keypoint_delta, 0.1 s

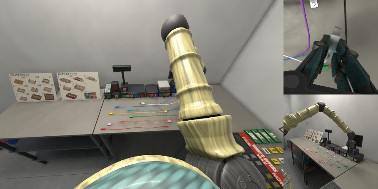R 468 604 706, 2 100 4, 94 0 -34, 15. Base. Head -27 42. Camera 763, 0 67 74, 100 0 0

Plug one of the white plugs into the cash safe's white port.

R514515523505500496493500507
